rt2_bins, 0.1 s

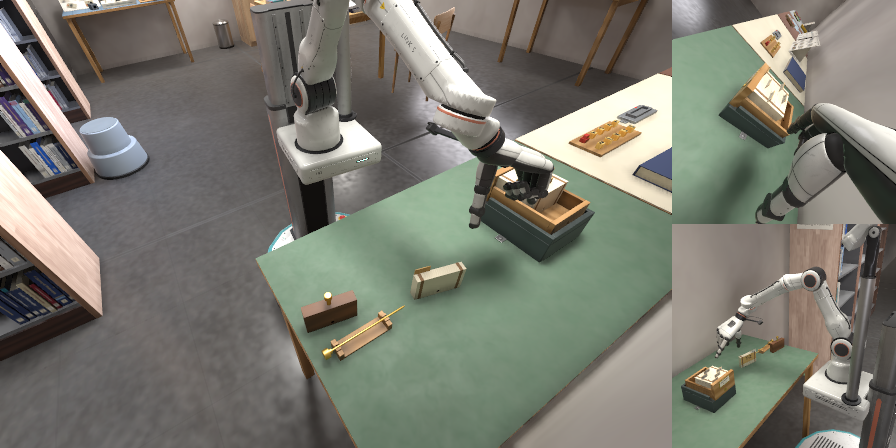R 655 232 984, 27 3 -96, 2 100 3, 100, tips 21 -16 175, 22 149 176, 9 62 105, -14 57 94, -30 55 85. Base. Camera 1010 -312 1492, -67 25 -70, 40 91 -6

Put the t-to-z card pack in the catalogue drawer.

0 131 111 123 129 134 125 68 128 128 128 128 128 128 128 128 128 128 128 128 128 128 128 128 128 128
